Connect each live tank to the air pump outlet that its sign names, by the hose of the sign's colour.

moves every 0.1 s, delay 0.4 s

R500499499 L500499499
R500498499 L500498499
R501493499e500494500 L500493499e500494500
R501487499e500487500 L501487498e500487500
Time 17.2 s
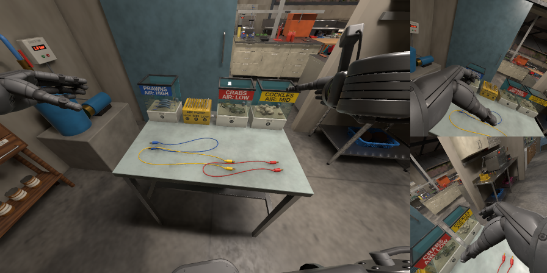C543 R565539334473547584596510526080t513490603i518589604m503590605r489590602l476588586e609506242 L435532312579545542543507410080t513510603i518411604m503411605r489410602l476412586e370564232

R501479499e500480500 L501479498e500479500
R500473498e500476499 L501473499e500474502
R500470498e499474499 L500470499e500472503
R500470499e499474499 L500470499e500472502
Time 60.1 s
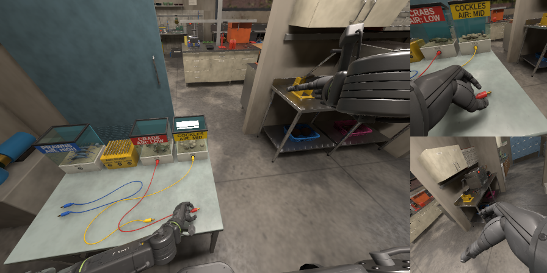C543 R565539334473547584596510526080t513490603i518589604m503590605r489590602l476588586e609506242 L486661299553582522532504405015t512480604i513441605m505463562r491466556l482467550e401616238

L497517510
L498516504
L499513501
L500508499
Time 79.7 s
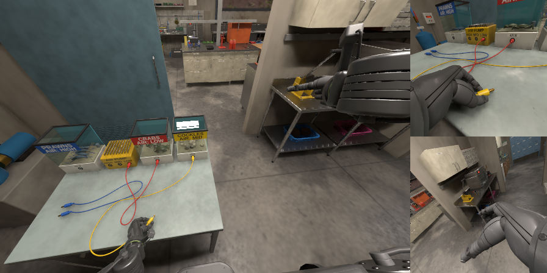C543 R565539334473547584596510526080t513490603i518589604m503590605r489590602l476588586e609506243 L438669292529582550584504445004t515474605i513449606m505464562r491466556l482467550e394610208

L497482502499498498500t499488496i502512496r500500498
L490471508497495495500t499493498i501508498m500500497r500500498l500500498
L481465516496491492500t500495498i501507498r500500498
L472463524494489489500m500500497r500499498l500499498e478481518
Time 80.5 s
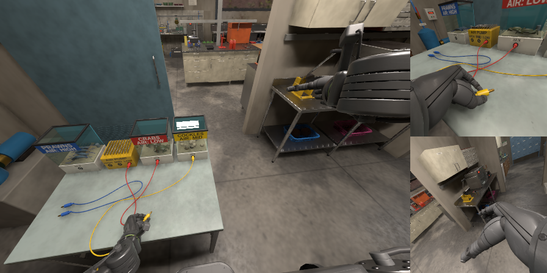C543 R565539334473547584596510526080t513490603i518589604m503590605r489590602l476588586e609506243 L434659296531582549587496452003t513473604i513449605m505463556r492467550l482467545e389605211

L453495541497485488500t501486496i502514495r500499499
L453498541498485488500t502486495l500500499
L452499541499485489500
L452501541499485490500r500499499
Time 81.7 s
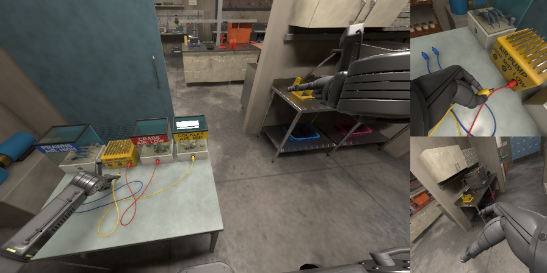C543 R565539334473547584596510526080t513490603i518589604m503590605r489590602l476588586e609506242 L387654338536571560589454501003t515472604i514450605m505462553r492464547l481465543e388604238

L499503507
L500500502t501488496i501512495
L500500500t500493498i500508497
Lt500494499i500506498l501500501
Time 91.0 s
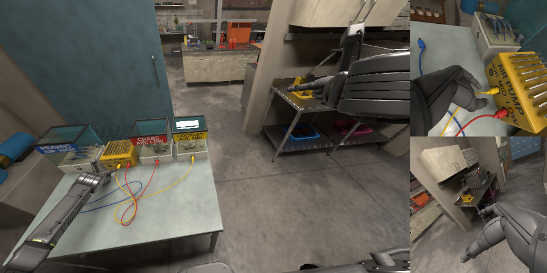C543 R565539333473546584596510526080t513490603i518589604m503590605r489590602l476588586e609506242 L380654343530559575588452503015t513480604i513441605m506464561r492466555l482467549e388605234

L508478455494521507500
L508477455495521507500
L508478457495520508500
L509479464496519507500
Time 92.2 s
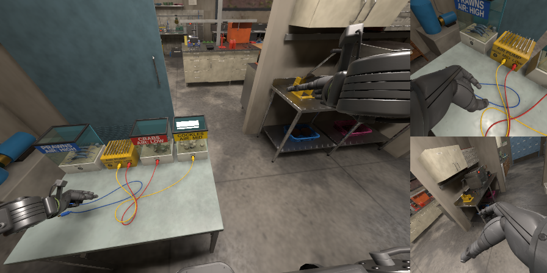C544 R565539334473547584596510526080t513490603i518589604m503590605r489590602l476588586e609506242 L387636306551577539584466457015t513480604i513441605m505464562r492466556l482467550e369546224

B499508500
B499514500
B499520500
B498526500
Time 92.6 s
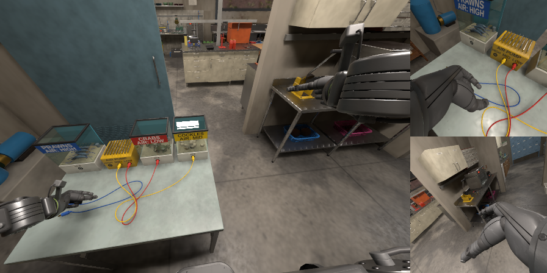C543 R565539334473547584596510526080t513490603i518589604m503590605r489590602l476588586e609506242 L387636306551577538583466456015t513480604i513441605m505464562r492466556l482467550e369546224

B497531500
B497536500
B498540500
B497545500
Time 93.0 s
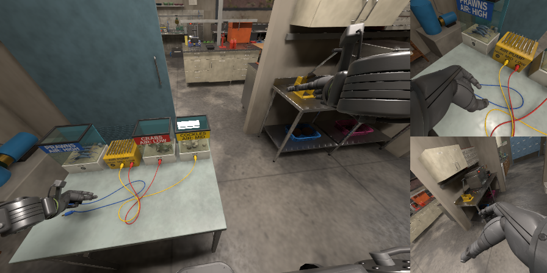C543 R565540334472547584596510526080t513490603i518589604m503590605r489590602l476588586e607506242 L386636306551577538583466456015t513480604i513441605m505464562r492466556l482467550e367546223

B496549500
B496553500
B496556500
B496560500
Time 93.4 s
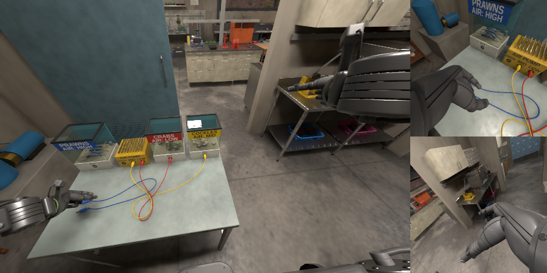C543 R565539334473547584596510526080t513490603i518589604m503590605r489590602l476588586e606506242 L387636306551577538583466456015t513480604i513441605m505464562r492466556l482467550e366546224

B496562500
B495564500
B495565500
B495567500
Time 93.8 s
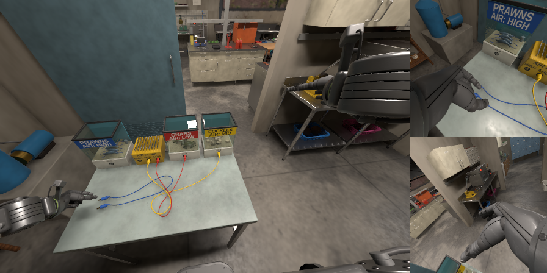C543 R565539334473547584596510526080t513490603i518589604m503590605r489590602l476588586e606506242 L387636306551577538583466456015t513480604i513441605m505464562r492466556l482467550e366546223

B495567500
B495567500
B495566500
B495566500
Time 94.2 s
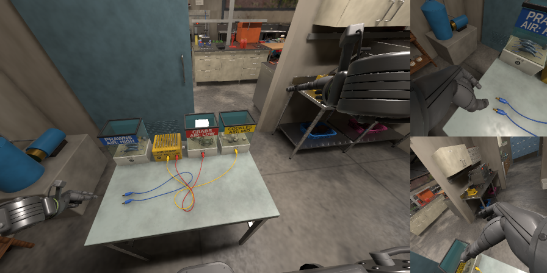C543 R565539334473547584596510526080t513490603i518589604m503590605r489590602l476588586e606506242 L387636306551577538583466456015t513480604i513441605m505464562r492466556l482467550e366546223

B496564500
B496562500
B496559500
B496556500
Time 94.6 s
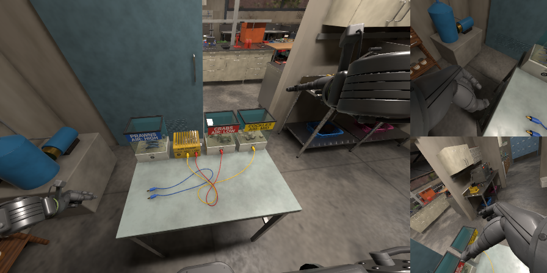C543 R565539334473547584596510526080t513490603i518589604m503590605r489590602l476588586e606506242 L387636306551577538583466456015t513480604i513441605m505464562r492466556l482467550e366546223

B496553500
B496549500
B497545500
B497540500
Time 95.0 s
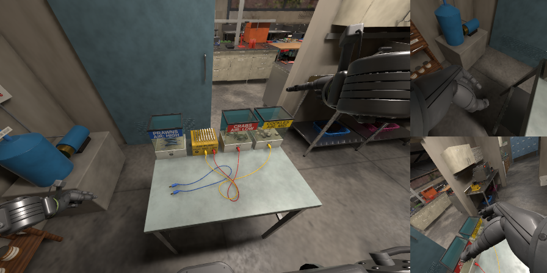C543 R565539334473547584596510526080t513490603i518589604m503590605r489590602l476588586e607506242 L387636306551577538583466456015t513480604i513441605m505464562r492466556l482467550e367546223

B497535500
B498530500
B498525500
B498519500
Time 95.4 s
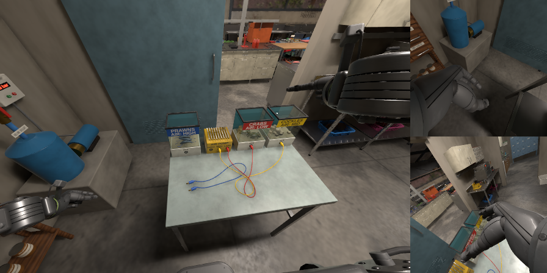C543 R565539334473547584596510526080t513490603i518589604m503590605r489590602l476588586e608506242 L387636306551577538583466456015t513480604i513441605m505464562r492466556l482467550e368546224

B499514500
B500508500
hold
hold
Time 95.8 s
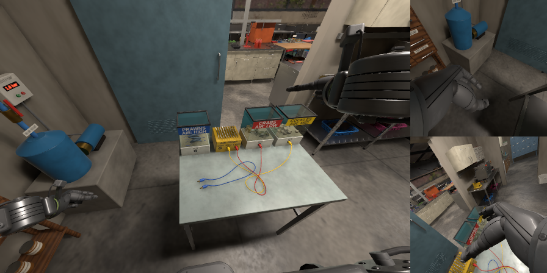C543 R565539334473547584596510526080t513490603i518589604m503590605r489590602l476588586e609506242 L387636306551577538583466456015t513480604i513441605m505464562r492466556l482467550e369546224

hold
hold
hold
hold
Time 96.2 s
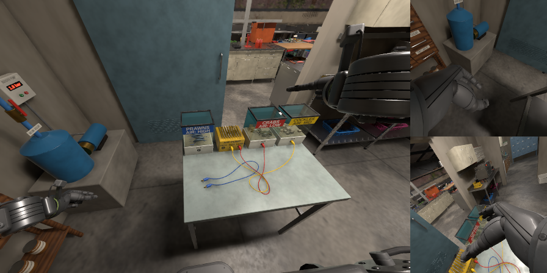C543 R565539334473547584596510526080t513490603i518589604m503590605r489590602l476588586e610506242 L387636306551577538583466456015t513480604i513441605m505464562r492466556l482467550e370546224

hold
hold
hold
hold
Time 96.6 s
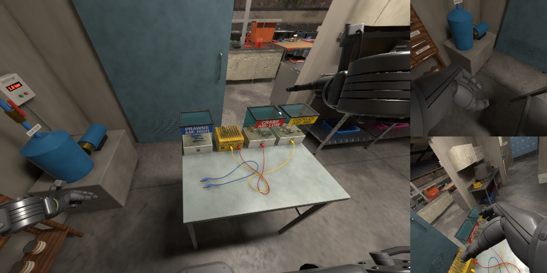C543 R565539334473547584596510526080t513490603i518589604m503590605r489590602l476588586e609506242 L387636306551577538583466456015t513480604i513441605m505464562r492466556l482467550e369546224

Ri499500500m500489500r500496501
Ri497500500m500467492r500476499l501487505
Ri496500500m501453473r501450481l504461502
Ri496500500m502462461r502452459l506448481
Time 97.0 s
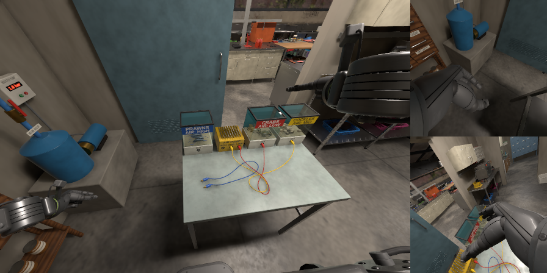C543 R565539334473547584596510526080t513490603i518589604m503590605r489590602l476588586e609506242 L387636306551577538583466456015t513480604i513441605m505464562r492466556l482467550e369546224

Rm502482468r502473457l504462461
Rr501494474l502485465
Rl500499484
Rm500500498
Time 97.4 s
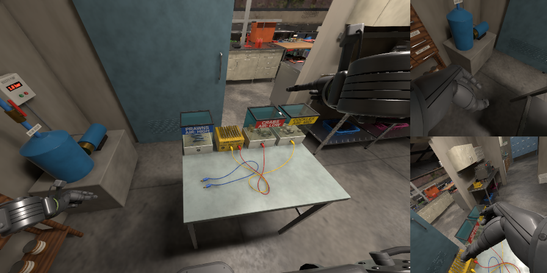C543 R565539334473547584596510526065t513490603i514589604m504546587r490548592l479559591e609506242 L387636306551577538583466456015t513480604i513441605m505464562r492466556l482467550e370546224

Rr500500499l501500498
R501503499499500503500r500500499
R501510498496501509500e505506501
R500520498492501518500e509511501
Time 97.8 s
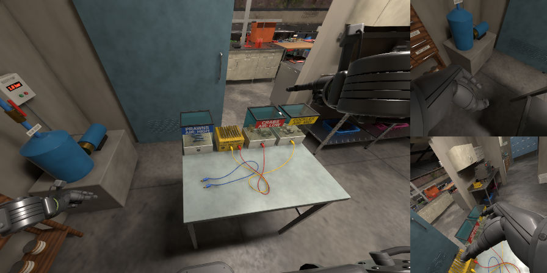C543 R565539334473547584596510526061t513489603i513589604m506537563r491534557l482532553e609506242 L387636306551577538583466456015t513480604i513441605m505464562r492466556l482467550e369546224

R498529497488502528500l500501499e512516501
R494536495484503538500e516523501
R487539493481504548500e520531502
R478538492478505557500e521537505
